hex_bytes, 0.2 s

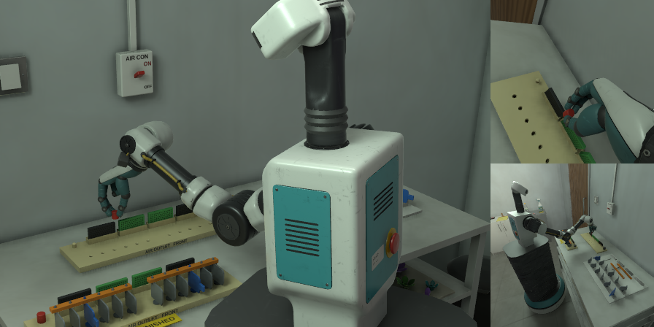R -298 735 1604, 1 100 -4, -91 3 41, 9, tips 15 37 124, 24 60 125, 6 61 125, -10 43 56, -22 42 51. Base. Camera 822, 1 35 94, 100 -2 0

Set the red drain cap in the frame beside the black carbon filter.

9E894F7F87DB7D9833FFF800800800800800800800800800800800800800800800800800800
